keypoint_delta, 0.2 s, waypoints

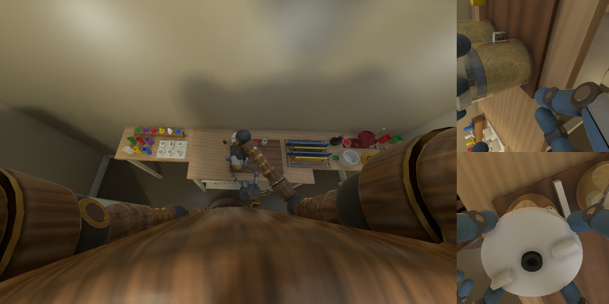R 76 971 384, 0 100 0, 93 0 36, 108, tips 0 -65 179, 63 0 178, 0 63 179, -64 0 179. L 109 1028 231, -17 64 75, 79 54 -28, 97, tips 0 17 179, 100 0 179, 0 -100 179, -17 0 179. Camera 1131, 0 92 40, 100 0 0

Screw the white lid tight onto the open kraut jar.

R500500500504499500494500501t500499500i501500500m500501500r499500500 L494518522t500500500i501500500m500499500r500500500
